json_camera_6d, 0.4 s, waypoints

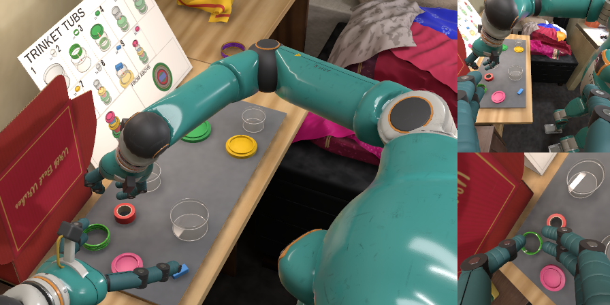R -214 66 1252, -38 39 84, 92 4 39, 20, tips 0 -19 145, 12 18 146, -12 18 146. L -143 132 931, 45 -24 86, 88 28 -38, 126, tips 0 75 145, 12 -74 147, -12 -74 147. Base. Camera 1048, 1 -72 -70
{"right": {"position": [-0.214, 0.066, 1.252], "rotation": [-0.123, -0.918, 0.377, 0.918, 0.039, 0.394], "gripper": 0.020, "thumb": [0.000, -0.019, 0.145], "index": [0.012, 0.018, 0.146], "middle": [-0.012, 0.018, 0.146]}, "left": {"position": [-0.143, 0.132, 0.931], "rotation": [0.152, -0.931, -0.333, 0.883, 0.279, -0.378], "gripper": 0.126, "thumb": [0.000, 0.075, 0.145], "index": [0.012, -0.074, 0.147], "middle": [-0.012, -0.074, 0.147]}, "base": [0.000, 0.000, 0.000]}

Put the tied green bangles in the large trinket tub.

{"right": {"position": [-0.252, 0.140, 1.257], "rotation": [-0.060, -0.898, 0.435, 0.935, 0.102, 0.339], "gripper": 0.020, "thumb": [0.000, -0.019, 0.145], "index": [0.012, 0.018, 0.147], "middle": [-0.012, 0.018, 0.147]}, "left": {"position": [-0.143, 0.132, 0.931], "rotation": [0.151, -0.930, -0.334, 0.883, 0.279, -0.378], "gripper": 0.126, "thumb": [0.000, 0.075, 0.145], "index": [0.012, -0.074, 0.147], "middle": [-0.012, -0.074, 0.147]}, "base": [0.000, 0.000, 0.000]}
